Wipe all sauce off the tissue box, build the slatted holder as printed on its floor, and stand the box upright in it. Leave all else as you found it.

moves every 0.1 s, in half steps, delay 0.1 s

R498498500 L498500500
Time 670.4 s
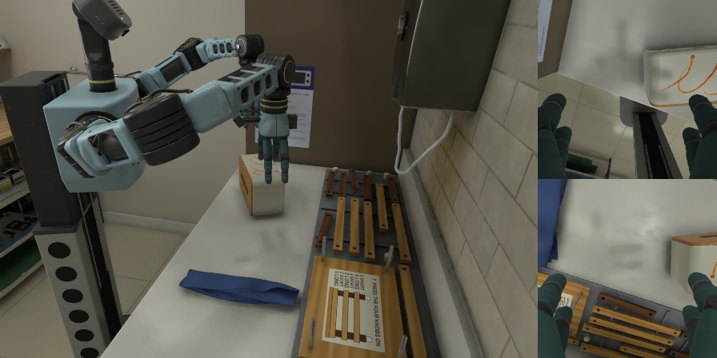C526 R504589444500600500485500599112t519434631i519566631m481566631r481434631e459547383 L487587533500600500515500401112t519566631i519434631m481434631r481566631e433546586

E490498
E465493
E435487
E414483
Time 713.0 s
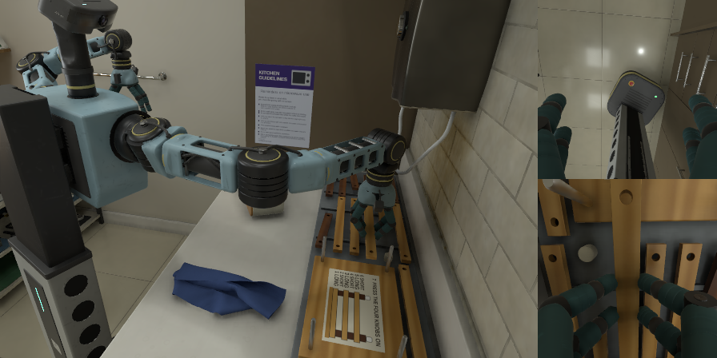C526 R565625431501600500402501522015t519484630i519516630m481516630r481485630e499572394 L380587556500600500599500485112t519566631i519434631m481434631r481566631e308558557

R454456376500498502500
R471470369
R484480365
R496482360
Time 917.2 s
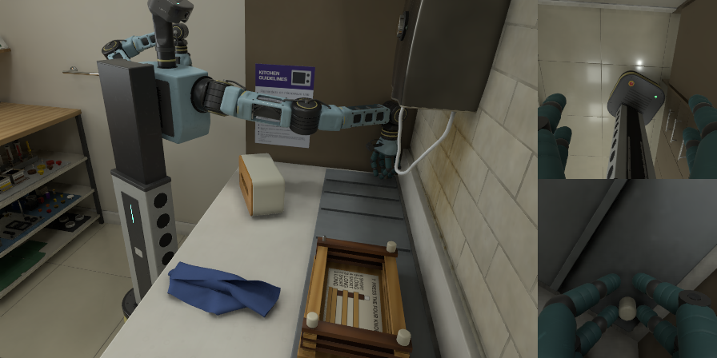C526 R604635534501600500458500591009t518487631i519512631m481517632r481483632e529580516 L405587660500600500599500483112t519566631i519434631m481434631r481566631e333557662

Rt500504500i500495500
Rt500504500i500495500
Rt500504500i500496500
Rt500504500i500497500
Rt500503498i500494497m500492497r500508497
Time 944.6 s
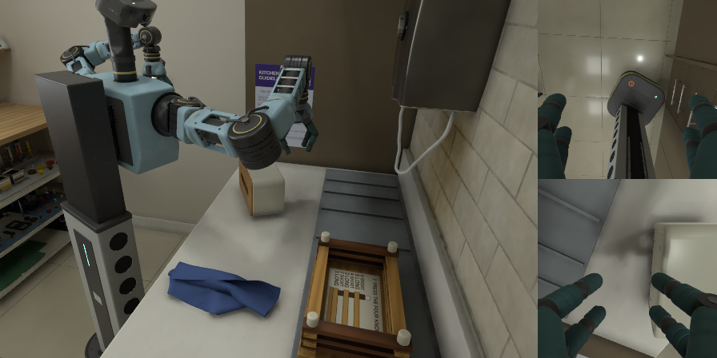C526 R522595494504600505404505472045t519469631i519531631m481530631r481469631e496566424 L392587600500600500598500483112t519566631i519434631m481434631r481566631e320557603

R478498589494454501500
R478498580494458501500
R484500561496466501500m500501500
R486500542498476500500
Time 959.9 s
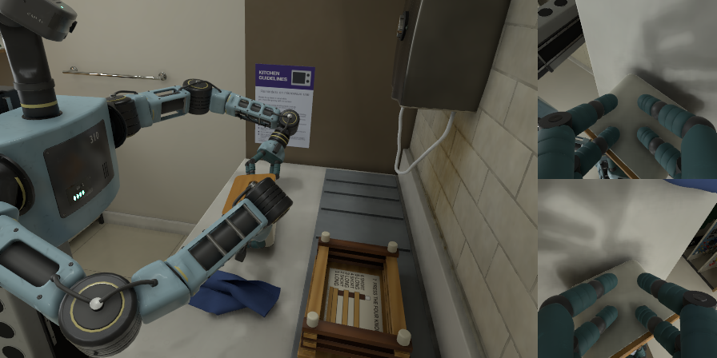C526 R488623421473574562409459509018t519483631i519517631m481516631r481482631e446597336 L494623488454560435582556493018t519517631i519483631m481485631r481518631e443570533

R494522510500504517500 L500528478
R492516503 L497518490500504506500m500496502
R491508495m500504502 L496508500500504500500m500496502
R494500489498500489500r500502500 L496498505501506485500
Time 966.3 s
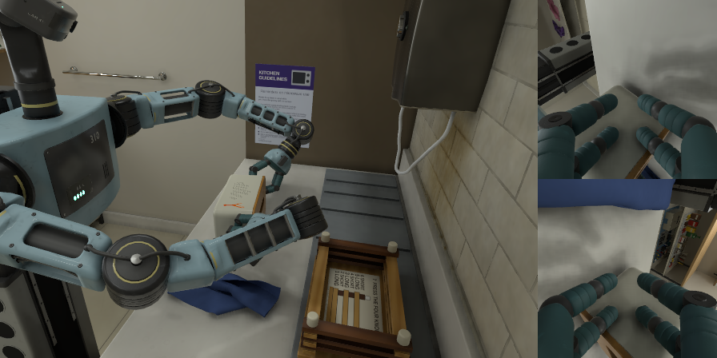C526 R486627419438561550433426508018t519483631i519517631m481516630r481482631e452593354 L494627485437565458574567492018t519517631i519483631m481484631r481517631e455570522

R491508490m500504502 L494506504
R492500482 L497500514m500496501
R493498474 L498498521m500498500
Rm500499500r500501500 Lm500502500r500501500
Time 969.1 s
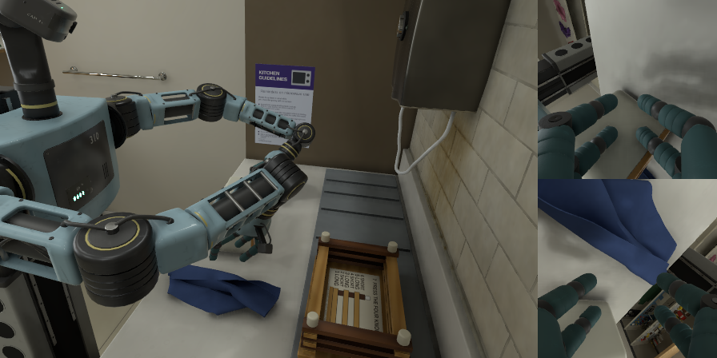C526 R481620403452586514420463454058t519463631i519536631m481536631r481464632e453576341 L493629489435563458572568491018t519517631i519483631m481482632r481517631e456572521

R487494473503460471500t500495500i500506500m500506500r500494500
R487496473503458471500t500494500i500507500m500507500r500494500
R486496475503458471500t500495500i500506500m500506500r500494500
R488498476503458471500t500495500i500506500m500506500r500494500
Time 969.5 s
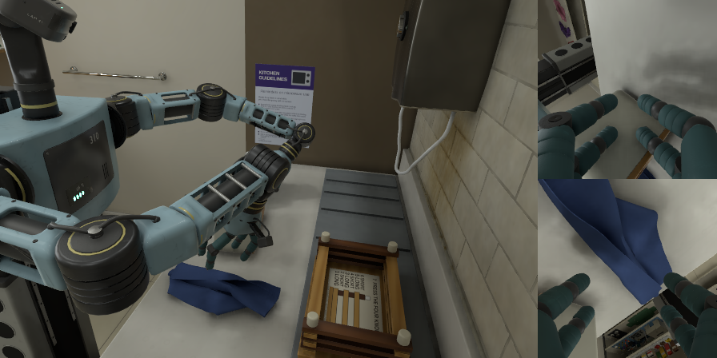C526 R479619398464593506427476436071t519456631i519543631m481543632r481457632e451574336 L493629489435563458572568491018t519517631i519483631m481482632r481517631e456572521

R488500476503460471500t500494500i500506500m500506500r500494500
R487500478503460471500t500494500i500506499m500506499r500494499
R489500479503460471500t500494500i500506499m500506499r500494499
R488500481503460471500t500495500i500506500m500506500r500494500
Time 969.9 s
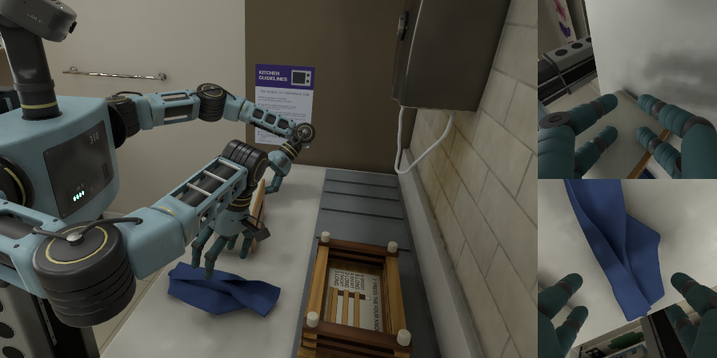C526 R478619395479598501441488420085t519449631i519550631m481550631r481450631e449573330 L493629489435563458572568491018t519517631i519483631m481482632r481517631e456572521

R489500483503460471500t500495500i500506500m500506500r500494500
R492500486503462475500
R494500489502468477500
R496500494501478485500
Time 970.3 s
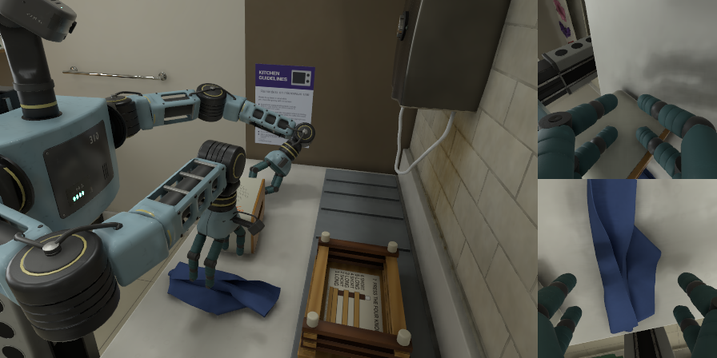C526 R477620392495600500458498409096t519444631i519556631m481556631r481444631e446572325 L493628489435563458572568491018t519517631i519483631m481482632r481517631e456572521

hold
hold
hold
hold
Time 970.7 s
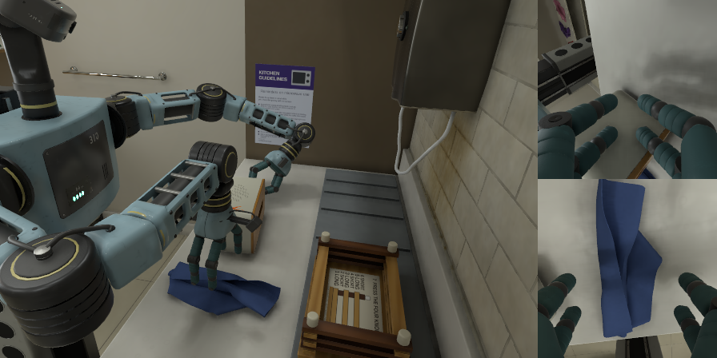C526 R477620392499600500465500406097t519443631i519556631m481556631r481444631e445572323 L493629489435563458572568491018t519517631i519483631m481482632r481517631e456572521

R497520497
R498540495501500498500
R500556496
R500558496
R499556497
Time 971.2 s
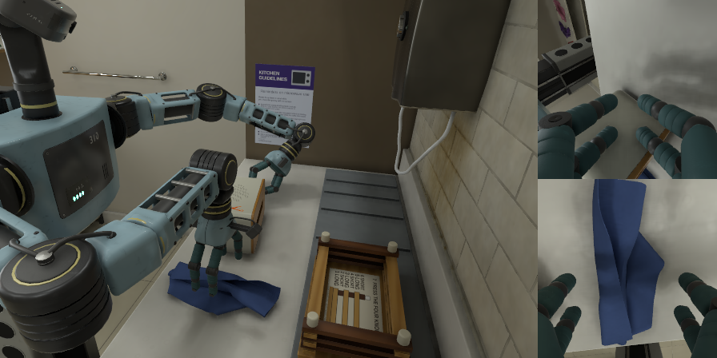C526 R477625392500600500465500406097t519443631i519556631m481556631r481444631e444574323 L493629489435563458572568491018t519517631i519483631m481482632r481517631e456572521

R496554499
R496550499
R496544499
R498530499
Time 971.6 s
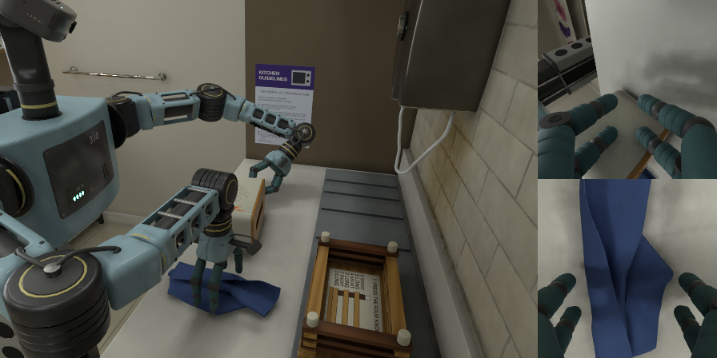C526 R477634392500600500465500406097t519443631i519556631m481556631r481444631e444578323 L493629489435563458572568491018t519517631i519483631m481482632r481517631e456572521

hold
R498506499
Rt500504500i500495500m500495500r500504500
hold
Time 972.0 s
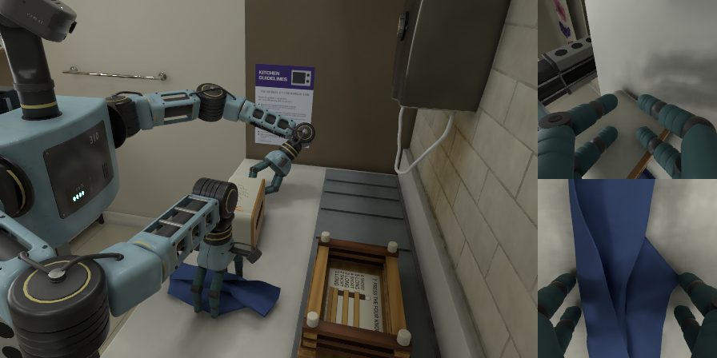C526 R477638392500600500465500406097t519443631i519556631m481556631r481444631e444580323 L493629489435563458572568491018t519517631i519483631m481482632r481517631e456572521

Rt500504500i500495500m500495500r500504500
Rt500504500i500495500m500495500r500504500
Rt500504500i500495500m500495500r500504500
Rt500504500i500495500m500495500r500504500
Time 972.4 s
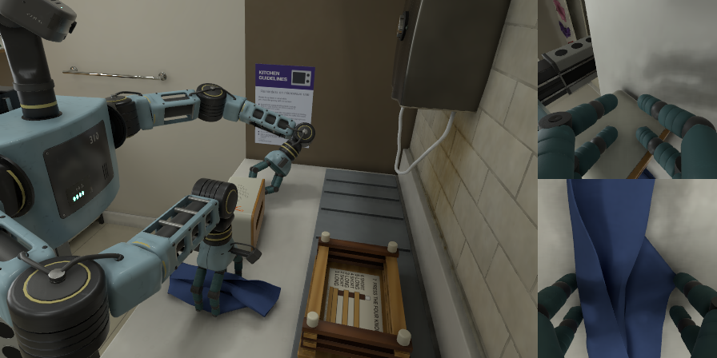C526 R477638392500600500465500406086t519448631i519551631m481551631r481448631e444580323 L493629489435563458572568491018t519517631i519483631m481482632r481517631e456572521

Rt500504500i500495500m500495500r500504500
Rt500505500i500495500m500495500r500504500
Rt500505500i500495500m500495500r500504500
Rt500505500i500495500m500495500r500504500
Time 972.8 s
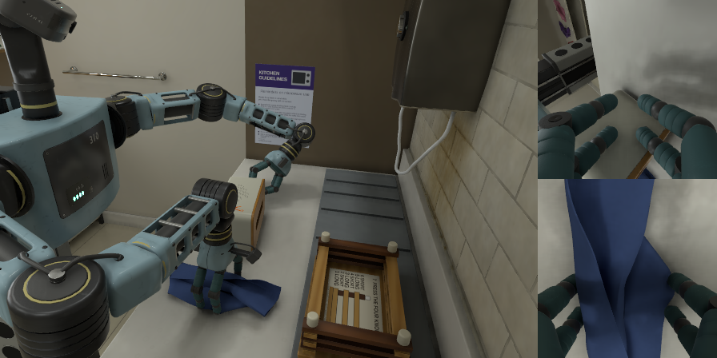C526 R477638392500600500465500406076t519454631i519545631m481545631r481452631e444580323 L493629489435563458572568491018t519517631i519483631m481482632r481517631e456572521

Rt500505500i500495500m500495500r500505500
Rt500505500i500495500m500495500r500505500
Rt500505500i500495500m500495500r500505500
Rt500505500i500495500m500495500r500505500
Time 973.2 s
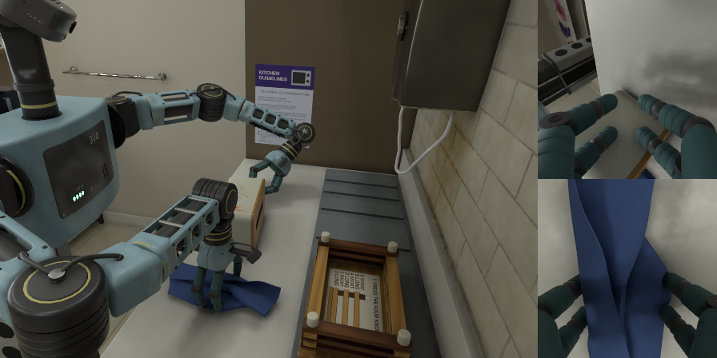C526 R477638392500600500465500406064t519460631i519540631m481540631r481457631e444580323 L493629489435563458572568491018t519517631i519483631m481482632r481517631e456572521

Rt500505500i500495500m500495500r500505500
Rt500505500i500495500m500495500r500505500
Rt500505500i500495500m500495500r500505500
Rt500505500i500495500m500495500r500505500
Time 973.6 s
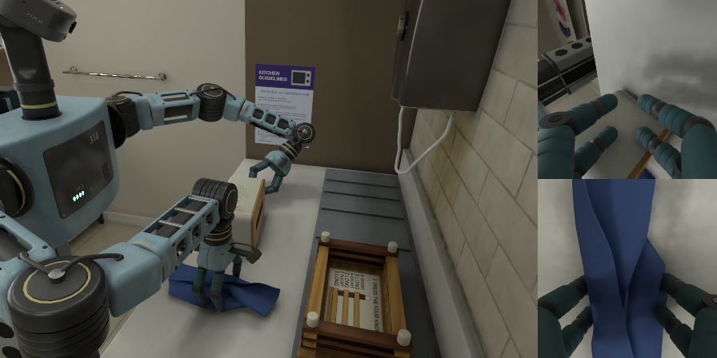C526 R477638392500600500465500406053t519466631i519535631m481534631r481463631e444580323 L493629489435563458572568491018t519517631i519483631m481482632r481517631e456572521

Rt500505500i500495500m500495500r500505500
Rt500505500i500495500m500495500r500505500
Rt500505500i500495500m500495500r500505500
Rt500506500i500495500m500495500r500505500
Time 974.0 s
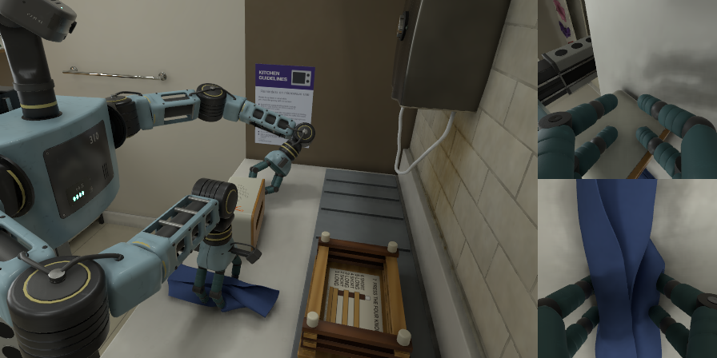C526 R477638392500600500465500406041t519472631i519529631m481529631r481468631e444580323 L493629489435563458572568491018t519517631i519483631m481482632r481517631e456572521

Rt500506500i500495500m500495500r500505500
Rt500506500i500495500m500495500r500506500
Rt500506500i500495500m500495500r500506500
Rt500506500i500495500m500495500r500506500
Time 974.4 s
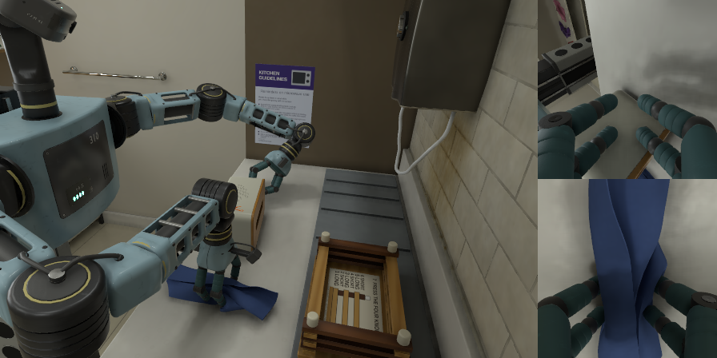C526 R477638392500600500465500406029t519479631i519524631m481523631r481474631e444580323 L493629489435563458572568491018t519517631i519483631m481482632r481517631e456572521

Rt500506500i500495500m500495500r500506500
Rt500506500i500495500m500495500r500506500
Rt500506500i500495500m500495500r500506500
Rt500506500i500495500m500495500r500506500
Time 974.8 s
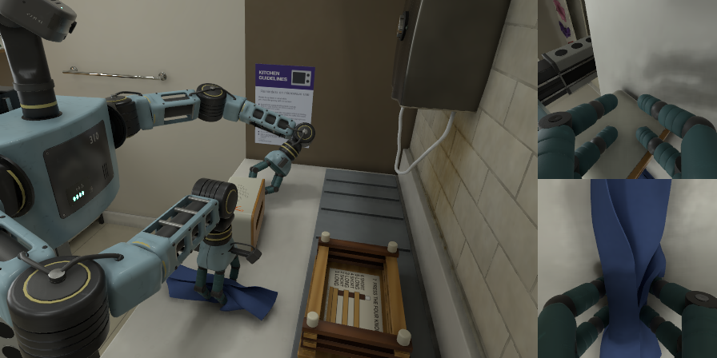C526 R477638392500600500465500406016t519486631i519518631m481518631r481480631e444580323 L493629489435563458572568491018t519517631i519483631m481482632r481517631e456572521

Rt500506500i500495500m500495500r500506500
Rt500506500i500495500m500495500r500506500
Rt500506500i500494500m500495500r500506500
Rt500507499i500493499m500494499r500506499
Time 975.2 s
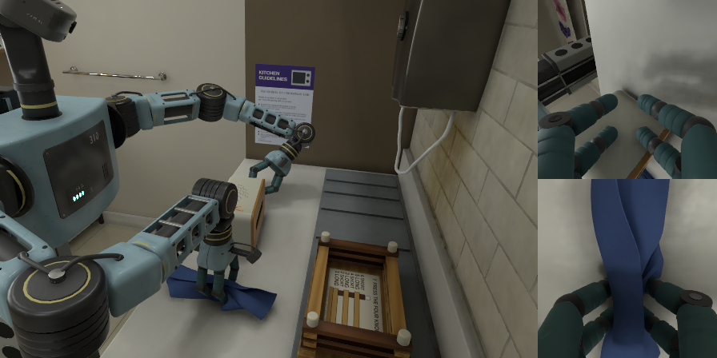C526 R477638392500600500465500406006t519493632i519515632m481512631r481487632e444580323 L493629489435563458572568491018t519517631i519483631m481482632r481517631e456572521

Ri500492499m500494500r500507499
Rt500502499i500496498m500493499r500508499
Rt500505498i500493497m500496498r500504498
Rt500513494i500481491m500484492r500516492
Rt500520489i500470484m500473485r500527484
